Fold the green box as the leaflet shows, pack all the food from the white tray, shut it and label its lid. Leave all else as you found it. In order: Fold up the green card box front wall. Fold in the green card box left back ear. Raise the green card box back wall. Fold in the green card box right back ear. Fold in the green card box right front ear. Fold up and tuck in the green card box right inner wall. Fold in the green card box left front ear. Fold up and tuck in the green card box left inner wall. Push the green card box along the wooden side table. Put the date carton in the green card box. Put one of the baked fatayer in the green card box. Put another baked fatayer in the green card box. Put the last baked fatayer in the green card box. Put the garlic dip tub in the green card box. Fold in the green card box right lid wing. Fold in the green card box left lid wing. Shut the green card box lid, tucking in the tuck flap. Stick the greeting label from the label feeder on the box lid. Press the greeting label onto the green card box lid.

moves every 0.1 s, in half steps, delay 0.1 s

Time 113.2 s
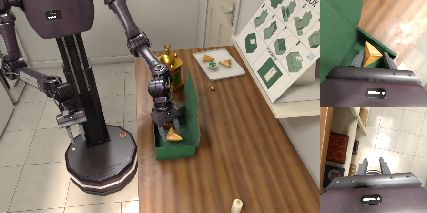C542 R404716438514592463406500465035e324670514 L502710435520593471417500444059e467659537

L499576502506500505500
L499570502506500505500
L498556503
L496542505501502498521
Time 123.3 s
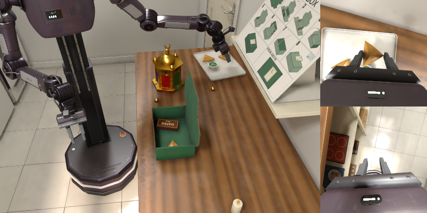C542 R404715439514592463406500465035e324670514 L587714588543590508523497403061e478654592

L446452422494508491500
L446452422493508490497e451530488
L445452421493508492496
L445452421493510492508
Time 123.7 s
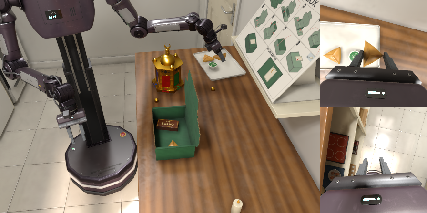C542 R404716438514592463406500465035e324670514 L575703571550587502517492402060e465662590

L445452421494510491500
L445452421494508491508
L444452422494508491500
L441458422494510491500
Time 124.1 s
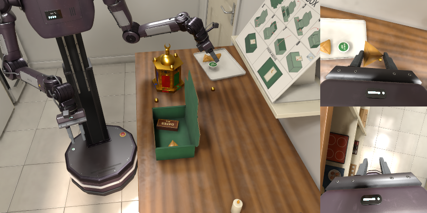C542 R404716438514592463406500465035e324670514 L563693553555583495510488401059e455667585

L432470428493510492508
L424482432492508494500
L417492437491508496500e459492541
L415496440492508497500
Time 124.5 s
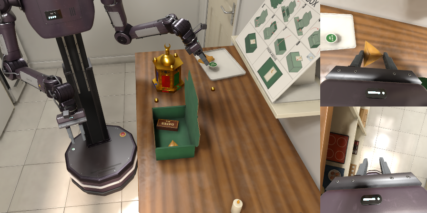C542 R404716438514592463406500465035e324670514 L548687537559580487503482402058e445669586

L415498440492508497500
L416500439491506496500
L416500439491506496500
L413500439492508497500
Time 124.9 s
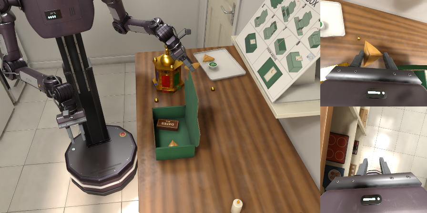C542 R404716438514592463406500465035e324670513 L529687523561577480497476403059e442662603

L414502438491508498500
L417506434490508500500
L428516426492510504500
L442522418491512508500e552512451
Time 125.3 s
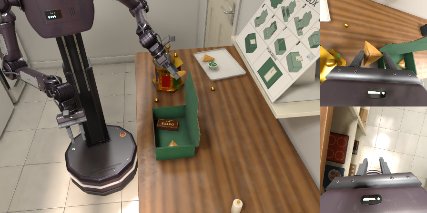C542 R404715439514592463406500465035e325670513 L511689509560575471491470405059e464646615

L454528412489512512500
L460532410489512514500
L464532408495512516500
L468532406504510515500
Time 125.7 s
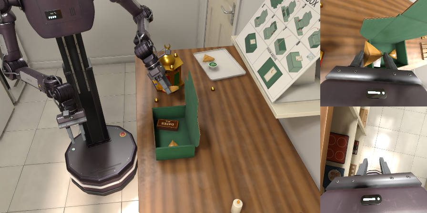C542 R404716438514592463406500465035e324670514 L502696489550578462487463408059e470653603

L476534406516508512500
L483532410527508511500
L486528416531506509500
L486526422534506508500
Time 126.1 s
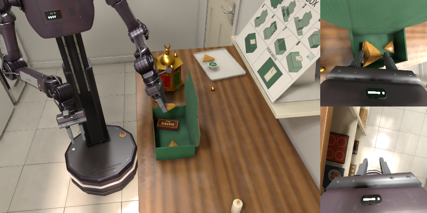C542 R404716438514592463406500465035e324670513 L498704469540587472484476404059e464666578

L490524424535506507500
L489522429531504506500
L491512458518502503500
L496500489
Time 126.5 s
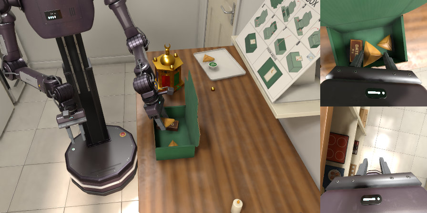C542 R404716438514592463406500465035e324670514 L496709452535593493481499402059e464664549

L499496504500500500500
hold
hold
L500534500500500503500
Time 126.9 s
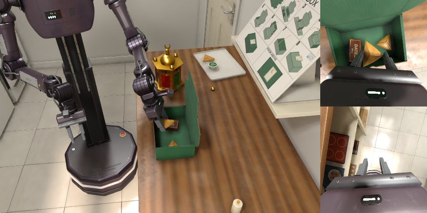C542 R404715439514592463406500465035e324670514 L495709452535593494481500402059e464663546

L500568500501500508500
L499578502501500508500
L498572503500500507500
L498558503
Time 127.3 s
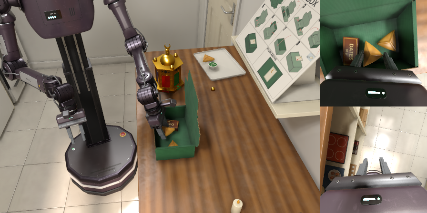C542 R404716438514592463406500465035e324670514 L496723452530595495481500402059e463663544

L498542503500500500521
L499520502500500500500
L499504502
hold
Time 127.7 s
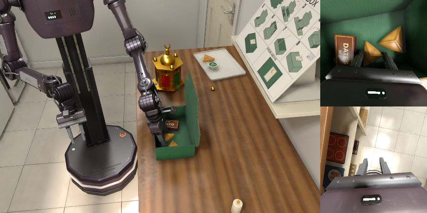C542 R404716438514592463406500465035e324670514 L496731452529596495481500402064e462663543

hold
hold
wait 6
L498456503
L499416504
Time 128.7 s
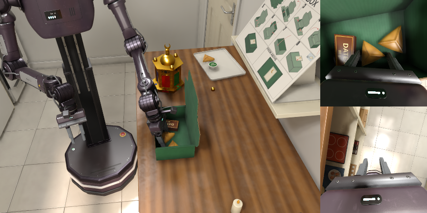C542 R404716438514592463406500465035e324670514 L496732452529596495481500402080e462663543

L502400514495500496500
L503404530489500494511
L507424553481500488500
L513448575475500483500
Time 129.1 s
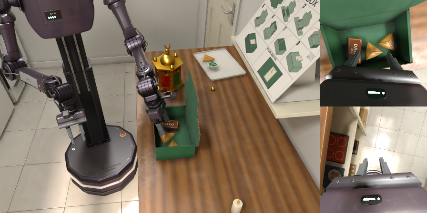C542 R404716438514592463406500465035e324670514 L496712455531595490481496402080e462665550

L516462585470498483500
L516466585469498481500e536476638
L515468586467498480500
L515468586470498480500
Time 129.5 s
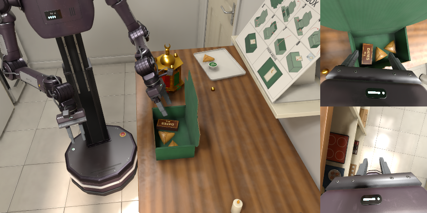C542 R404715439514592463406500465035e324670514 L500702472543585471480478405091e466665578

L520466590480496483500
L524464594491494486500
L530464593503490490500
L536462592516484495500
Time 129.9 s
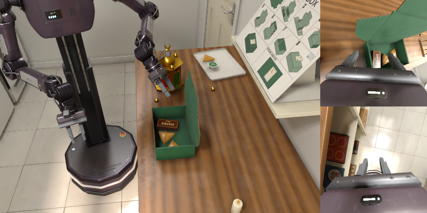C542 R404716439514592463406500465035e324670514 L505695492554574459479465409091e479646605

L541462591524482495500
L547466591524482495500
L558470586522484497500
L570474580517488498500
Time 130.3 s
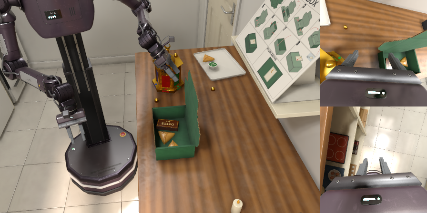C542 R404716438514592463406500465035e324670514 L514687512561576476489479403091e465647614

L578478572511490498500
L582482567510492500500
L583482563507494500500
L583482563507494500500
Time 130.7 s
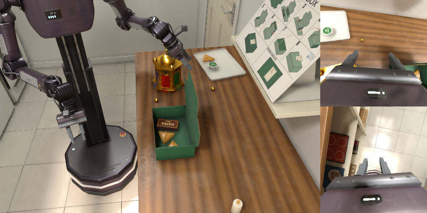C542 R404716439514592463406500465035e325670513 L531682528563577488496488401091e444661604

L583482563507494500500
L580484566507494500500
L570496576505492504500
L557508583504492505500
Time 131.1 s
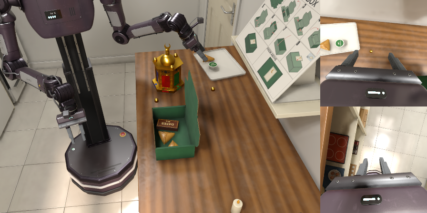C542 R404716438514592463406500465035e324670513 L550679542562578495500494400091e443669585

L531528589503492510500e519502472
L512542594500490513500
L502550594499490514500
L498552592501490516500
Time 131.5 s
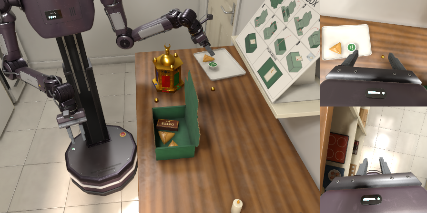C542 R404716438514592463406500465035e324670514 L559685561556583500507495400091e447671576

L499552594501490516500
L500552596501490516500
L500552593499490514500
L499552594500490513500
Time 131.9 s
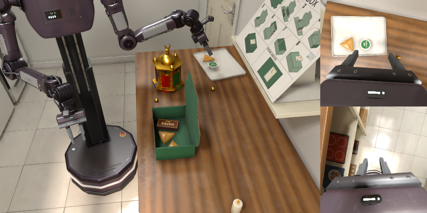C542 R404716438514592463406500465035e324670514 L559697582546589503514496401091e450670573

L499550594502490514500
L499550594501490516500
L499550594501490516500
L499548587500492513500
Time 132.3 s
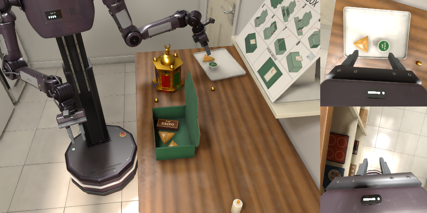C542 R404716438514592463406500465035e324670514 L560709603535594506522498402091e456668579

L497528553500494507500
L497506518500498503500
hold
hold
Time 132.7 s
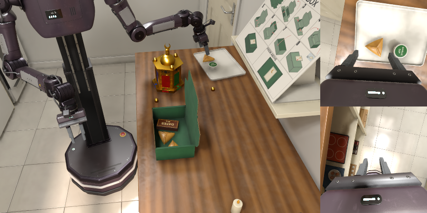C542 R404715439514592463406500465035e325670514 L560716615528596507526500403091e460665585

hold
hold
L511534506
L522566507
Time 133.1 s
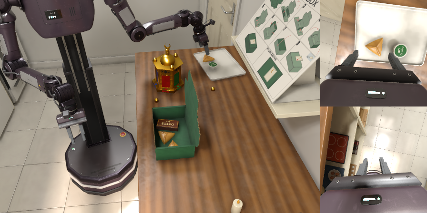C542 R404716438514592463406500465035e325670514 L560716614528596508526500403091e460665585

L520570507
L515556506
L506532505
hold
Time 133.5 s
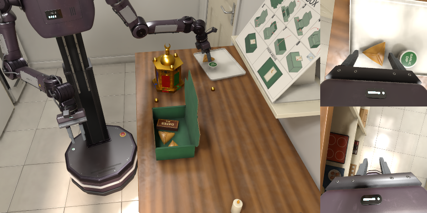C542 R404716439514592463406500465035e325670514 L564730616528596508526500403091e464662590

hold
L497498500500502500497
L497498500500502500496
hold
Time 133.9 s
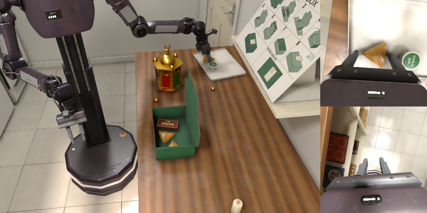C542 R404716438514592463406500465035e325670514 L565731616528596508525500403091e465662591

hold
L499498502500500500497
hold
L497498500500500500497
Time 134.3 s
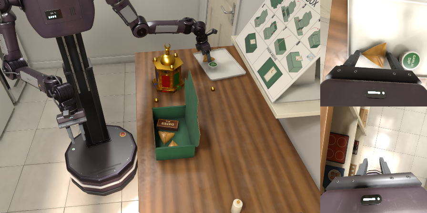C542 R404716438514592463406500465035e325670514 L565731616528596507525500403084e465662591

hold
L497498500501500498497
hold
L499498502500498500497
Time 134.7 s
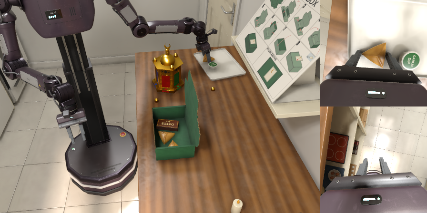C542 R404716438514592463406500465035e325670514 L565731616528596508525500403078e464662591

hold
L497500500500500500497
hold
L497498500500500500497
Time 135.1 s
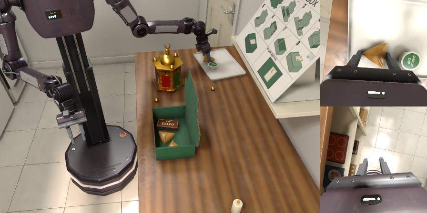C542 R404716438514592463406500465035e325670514 L565731616528596508526501403072e464662591

hold
L497498500500500500497
hold
hold
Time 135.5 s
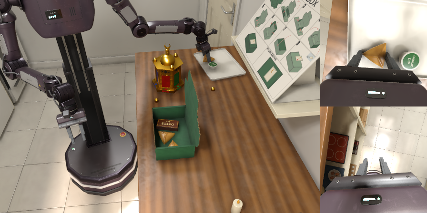C542 R404716438514592463406500465035e325670514 L565731616528596508526501403068e464662591

hold
L498464499498500499497
L498430489500502497496
L493418462499502494500
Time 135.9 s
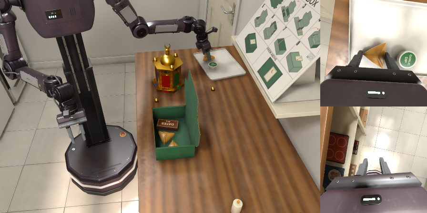C542 R404716439514592463406500465035e324670514 L565726615529595507526500403065e464662590

L486424436499502492500
L486434416498502489500
L487444408497504488497
L486450406498504486496
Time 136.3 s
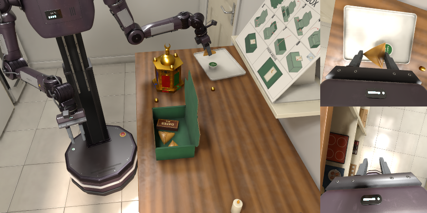C542 R404716438514592463406500465035e325670514 L563711600536593506524497403063e458667582

L486452406498504486508
L486450406497504488500
L486450406497504488508
L484450405498504486500
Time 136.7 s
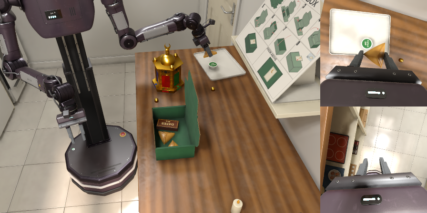C542 R404716438514592463406500465035e324670514 L560700579545589504521494402061e450670575

L484450405498504486500
L486450406497504488500
L483452407497504488500
L474456408500506487500
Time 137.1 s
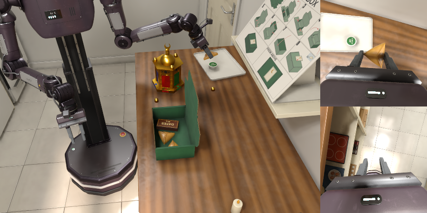C542 R404716438514592463406500465035e324670514 L557689557554584501517490402060e445671577

L462466411498510489500
L439486421499514492500
L420504434501518496500
L409514441503522500500
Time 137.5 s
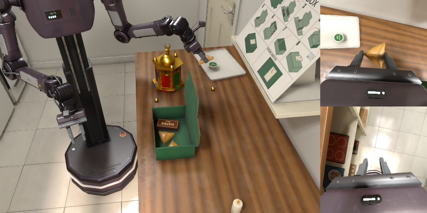C542 R404716438514592463406500465035e324670514 L546684538560580497508490401060e444668589

L408516446503524500500
L408516446503522500500
L409518444503522500500
L409520444503524500500
